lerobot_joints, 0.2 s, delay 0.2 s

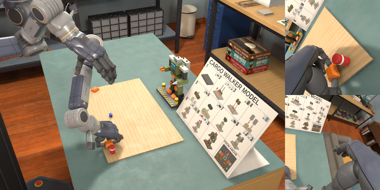R joints -66 83 51 102 -71 -97 -25, 483 -62 411, 0 0 -100, 100 0 0, 96, tips 15 -12 123, 21 106 124, 4 106 125, -13 107 122, -28 104 102. L joints -4 63 -109 64 42 -91 113, 465 36 8, -14 22 -97, -84 -55 0, 17, tips 17 -24 107, 17 -68 108, 7 -44 66, -10 -41 58, -21 -40 53. Torso joints 697. Base. Camera 828 -809 914, -20 78 -59, 97 25 -1
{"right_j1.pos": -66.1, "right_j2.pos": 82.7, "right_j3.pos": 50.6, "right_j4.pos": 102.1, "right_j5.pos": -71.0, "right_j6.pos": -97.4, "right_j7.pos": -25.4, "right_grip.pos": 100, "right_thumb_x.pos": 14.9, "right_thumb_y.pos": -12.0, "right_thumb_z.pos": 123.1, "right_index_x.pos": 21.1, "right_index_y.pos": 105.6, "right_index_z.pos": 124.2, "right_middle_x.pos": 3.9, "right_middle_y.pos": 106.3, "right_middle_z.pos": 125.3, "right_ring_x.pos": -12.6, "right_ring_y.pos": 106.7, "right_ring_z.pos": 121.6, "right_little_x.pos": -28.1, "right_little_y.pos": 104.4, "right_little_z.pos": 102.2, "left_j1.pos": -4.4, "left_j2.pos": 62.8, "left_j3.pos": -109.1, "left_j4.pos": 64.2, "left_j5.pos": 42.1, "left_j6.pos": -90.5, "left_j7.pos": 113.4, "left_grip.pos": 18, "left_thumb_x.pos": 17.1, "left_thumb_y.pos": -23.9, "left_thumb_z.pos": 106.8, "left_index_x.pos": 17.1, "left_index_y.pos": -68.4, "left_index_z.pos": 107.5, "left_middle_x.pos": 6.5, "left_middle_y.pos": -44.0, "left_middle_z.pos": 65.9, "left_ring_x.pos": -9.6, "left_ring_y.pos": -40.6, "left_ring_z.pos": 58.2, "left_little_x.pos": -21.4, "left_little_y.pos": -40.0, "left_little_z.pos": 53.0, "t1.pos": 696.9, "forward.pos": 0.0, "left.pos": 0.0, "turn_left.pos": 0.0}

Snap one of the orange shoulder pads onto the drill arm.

{"right_j1.pos": -66.1, "right_j2.pos": 82.6, "right_j3.pos": 50.7, "right_j4.pos": 102.2, "right_j5.pos": -70.9, "right_j6.pos": -97.3, "right_j7.pos": -25.4, "right_grip.pos": 100, "right_thumb_x.pos": 14.9, "right_thumb_y.pos": -12.0, "right_thumb_z.pos": 123.1, "right_index_x.pos": 21.1, "right_index_y.pos": 105.6, "right_index_z.pos": 124.3, "right_middle_x.pos": 3.9, "right_middle_y.pos": 106.3, "right_middle_z.pos": 125.3, "right_ring_x.pos": -12.6, "right_ring_y.pos": 106.7, "right_ring_z.pos": 121.6, "right_little_x.pos": -28.2, "right_little_y.pos": 104.3, "right_little_z.pos": 102.2, "left_j1.pos": 4.8, "left_j2.pos": 68.4, "left_j3.pos": -110.5, "left_j4.pos": 71.3, "left_j5.pos": 43.6, "left_j6.pos": -90.8, "left_j7.pos": 109.6, "left_grip.pos": 2, "left_thumb_x.pos": 17.1, "left_thumb_y.pos": -27.9, "left_thumb_z.pos": 105.8, "left_index_x.pos": 18.1, "left_index_y.pos": -64.4, "left_index_z.pos": 106.6, "left_middle_x.pos": 6.6, "left_middle_y.pos": -45.0, "left_middle_z.pos": 62.8, "left_ring_x.pos": -9.6, "left_ring_y.pos": -41.8, "left_ring_z.pos": 55.8, "left_little_x.pos": -21.5, "left_little_y.pos": -41.5, "left_little_z.pos": 51.3, "t1.pos": 697.8, "forward.pos": -0.1, "left.pos": 0.0, "turn_left.pos": 0.0}
